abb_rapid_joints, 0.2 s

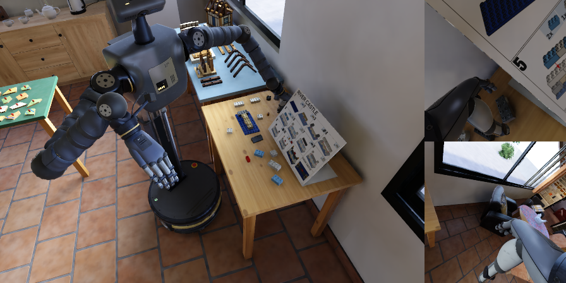R joints 63 68 -30 123 72 -99 42, 469 -318 499, 0 0 -100, 100 0 0, 96, tips 15 -12 123, 21 106 124, 4 106 125, -13 107 122, -28 104 102. L joints 25 77 -73 78 21 -24 94, 409 608 53, -1 0 -100, -81 -59 0, 83, tips 15 2 124, 24 -96 125, 6 -97 125, -10 -40 66, -22 -39 59. Torso joints 784. Base. Camera 911 -512 1075, -50 47 -73, 74 66 -8
T_ROB_R: MoveAbsJ [62.7,67.7,-30.3,123.3,71.7,-98.6,42.5], vmax, fine, tool0;
T_ROB_R: g_MoveTo 96.0;
T_ROB_R: Set_thumb [14.9,-12.0,123.1];
T_ROB_R: Set_index [21.1,105.7,124.2];
T_ROB_R: Set_middle [3.9,106.3,125.3];
T_ROB_R: Set_ring [-12.5,106.7,121.6];
T_ROB_R: Set_little [-28.1,104.4,102.2];
T_ROB_L: MoveAbsJ [24.6,77.1,-73.0,78.4,20.5,-23.8,94.2], vmax, fine, tool0;
T_ROB_L: g_MoveTo 83.4;
T_ROB_L: Set_thumb [15.5,2.2,124.2];
T_ROB_L: Set_index [23.8,-95.6,125.3];
T_ROB_L: Set_middle [6.2,-96.7,125.2];
T_ROB_L: Set_ring [-9.6,-40.2,65.7];
T_ROB_L: Set_little [-21.7,-39.4,59.2];
Set_torso [784.1];
Set_base [0.0,0.0,0.0];

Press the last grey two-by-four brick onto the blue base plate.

T_ROB_R: MoveAbsJ [62.8,67.7,-30.3,123.3,71.8,-98.6,42.5], vmax, fine, tool0;
T_ROB_L: MoveAbsJ [23.6,74.1,-73.3,74.8,15.9,-22.7,98.5], vmax, fine, tool0;
T_ROB_L: g_MoveTo 74.2;
T_ROB_L: Set_thumb [15.0,-3.6,124.2];
T_ROB_L: Set_index [23.8,-89.8,125.2];
T_ROB_L: Set_middle [6.2,-91.8,125.2];
T_ROB_L: Set_ring [-9.6,-40.6,65.2];
T_ROB_L: Set_little [-21.6,-39.6,58.9];
